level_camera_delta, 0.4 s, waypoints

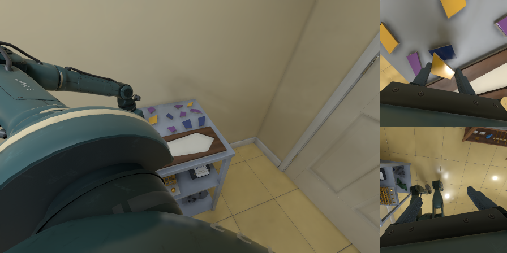R 393 206 -113, 0 100 0, 62 0 -78, 110. L -268 443 499, 0 100 1, 91 1 -41, 57. Base. Head 52 40. Camera 502, 0 64 77, 100 0 0

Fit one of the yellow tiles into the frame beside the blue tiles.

R500500500 L540505390499568500490 B500500500
